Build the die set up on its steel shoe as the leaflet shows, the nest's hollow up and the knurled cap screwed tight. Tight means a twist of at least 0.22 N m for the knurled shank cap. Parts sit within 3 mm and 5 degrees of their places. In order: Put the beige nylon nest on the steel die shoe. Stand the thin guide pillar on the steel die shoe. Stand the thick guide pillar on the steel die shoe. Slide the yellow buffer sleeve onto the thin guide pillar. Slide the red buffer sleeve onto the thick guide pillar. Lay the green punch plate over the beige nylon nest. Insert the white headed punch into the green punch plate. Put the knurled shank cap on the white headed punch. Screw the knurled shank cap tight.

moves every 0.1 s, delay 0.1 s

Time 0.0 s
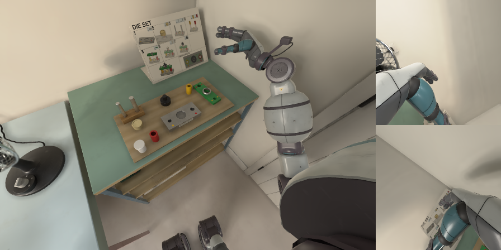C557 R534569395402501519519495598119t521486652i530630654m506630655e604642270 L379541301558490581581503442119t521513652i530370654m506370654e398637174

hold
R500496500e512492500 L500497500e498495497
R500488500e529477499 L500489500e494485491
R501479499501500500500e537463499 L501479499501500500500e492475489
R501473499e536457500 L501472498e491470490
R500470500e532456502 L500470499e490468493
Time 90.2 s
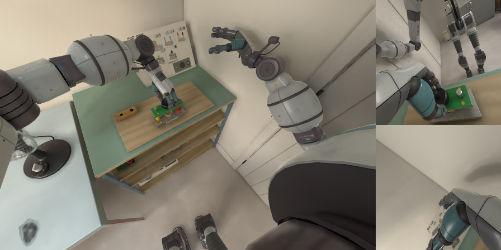C557 R530573404402502519519495598119t521486652i530630654m506630655e628626278 L475632372502600501437501577047t522476653i529408655m505410655e400556306

L501500500500549502500e545490524
L501500499500549503500
L501500500500543503500e533488515
L501500500500534503500
L500500500500520502500
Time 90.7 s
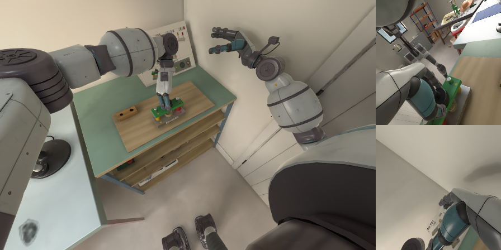C557 R530573404402502519519495598119t521486652i530630654m506630655e628626278 L475632372501600500515500599047t522476653i530408655m505410655e417551314

L500500500500508502500
Lt499483497
hold
Lt499486498i500510499
L500500499500501500500t500494499i500504499m500502499
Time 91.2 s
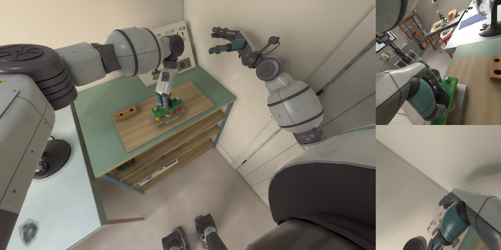C557 R530573404402502519519495598119t521486652i530630654m506630655e628626278 L475632372500600500518500598047t522476653i530408655m505410655e418550315

L500500499500503500500t501500500i500499500m500499500
Lt501500500
L501500500t501500500i500499500m500499500
L500500500500489500500t499500500i500499500m500499500e497500499
L500499500500476500500t499502500i500498500m500497500
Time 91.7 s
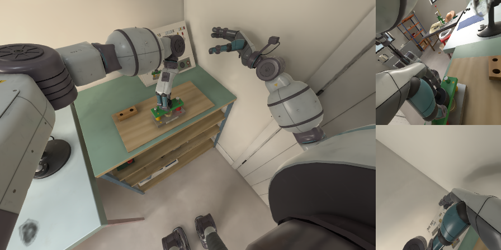C557 R530573404402502519519495598119t521486652i530630654m506630655e628626278 L475632372500600500510500599051t522479653i530406655m505408654e418551315

L499498500500464500500t499506500i500494500m500493500
L499499500500455500500m500493500e470510487
L497499500500451499500t500503500i500497500
L498497500500451499500t499500500m501499500e456505478
L499497499500451498500t500499500
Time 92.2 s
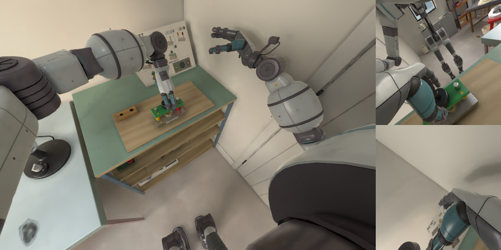C557 R530573404402502519519495598119t521486652i530630654m506630655e629626278 L475631372498600500434499575062t521484653i530401655m506401655e403554308

L500497500500451498500e453501471
L498498500500451498500
L499497500501451498500e455492468
L499499499501453498500
L500497499501457498500e468480475
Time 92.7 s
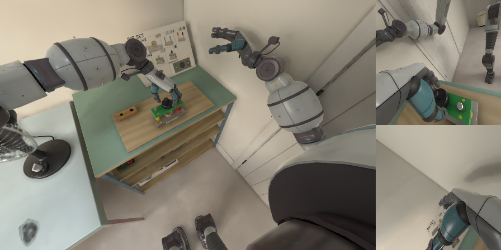C557 R530573404402502519519495598119t521486652i530630654m506630655e628626278 L475631372498600499400498496061t521483653i530401655m506401655e380551294

L500498499501462498500
L501498500502469499500
L501500500501474499500e491472493
L500500500501475499500
L499500500501476499500e499471498
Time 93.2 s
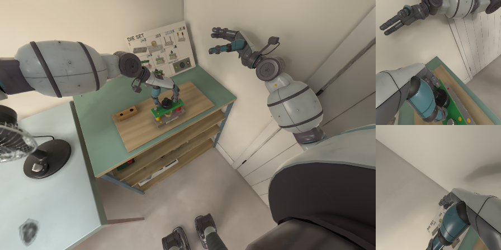C557 R530573404402502519519495598119t521486652i530630654m506630655e628626278 L475630372499600499416499445061t521483653i530401655m506401655e374536289

L500500499501477500500e497489497
L500501499500477500500e493511494
L500502499500477500500e490529491
L499499501501475500500
L499501500501471501500
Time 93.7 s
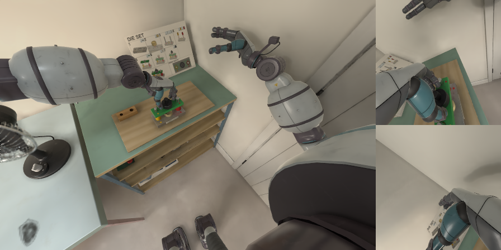C557 R530573404402502519519495598119t521486652i530630654m506630655e629626278 L475631372500600499449499414061t521483653i530401655m506401655e371541286

L500501500501467501500
L501501501501463501500
L501502501501457501500e518522515
L501502500501453501500
L501502501500451501500e533518526
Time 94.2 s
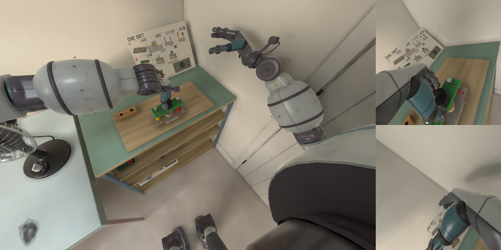C557 R530573404402502519519495598119t521486652i530630654m506630655e628626278 L475631372502600500513499401061t521483653i530401655m506401655e377553291

L501502500500455502500
L501501500500462503500
L501502499500474502500e525510517
L500501499499487502500
hold
